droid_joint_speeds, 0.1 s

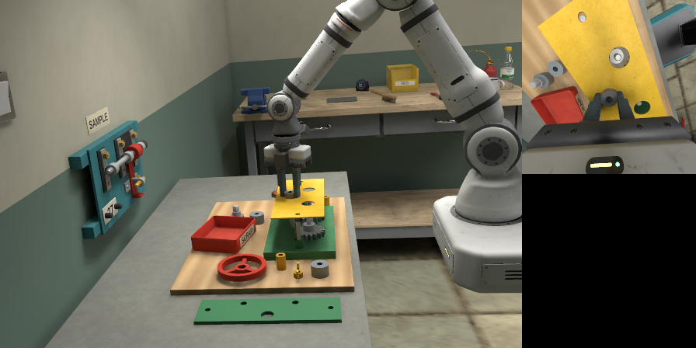R joints 11 24 114 1 42 100, 523 -89 133, 0 1 -100, -93 36 0, 28. Torso joints 509. Base. Camera 389 1242 589, 15 -95 -29, -99 -13 -8

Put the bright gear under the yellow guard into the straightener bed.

[0.01, 0.05, 0.00, 0.00, -0.05, -0.01, 1.00, 0.000, 0.000, 0.000, 0.00]
